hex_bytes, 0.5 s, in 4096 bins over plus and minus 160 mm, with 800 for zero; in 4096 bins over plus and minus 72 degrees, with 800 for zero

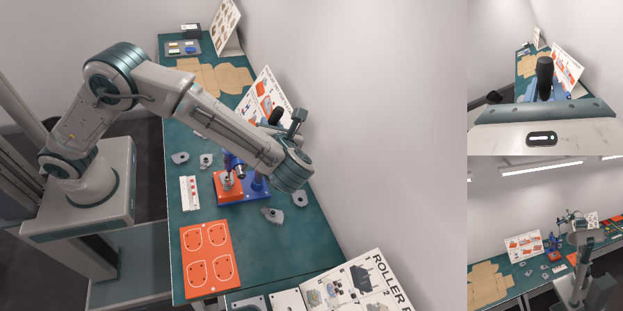R 109 452 489, -4 33 94, 97 23 -4, 27. Camera 888, 2 77 64, 100 -2 0

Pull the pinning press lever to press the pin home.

62F1B66E07088DF4CED8B
